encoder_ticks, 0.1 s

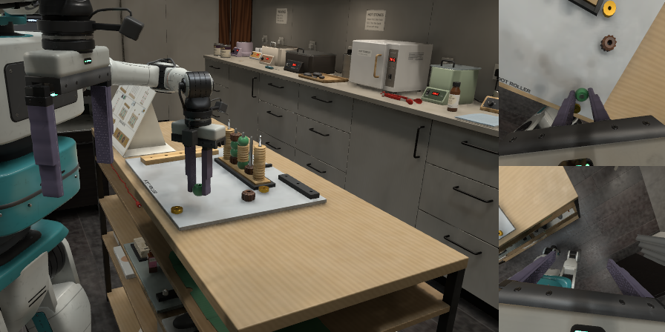R joints 130 52 -96 123 -56 97 -108, 318 -195 274, 0 0 -100, 0 -100 0, 128. L joints 65 68 -68 129 -98 95 -50, 349 277 67, 1 0 -100, 95 -32 1, 32. Torso joints 387. Base. Camera 655 -749 493, -16 93 -32, 98 18 3
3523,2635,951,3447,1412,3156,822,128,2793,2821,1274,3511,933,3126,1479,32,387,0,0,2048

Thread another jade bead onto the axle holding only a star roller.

3523,2635,951,3447,1412,3156,822,128,2829,2867,1313,3457,994,3162,1413,22,387,0,0,2048
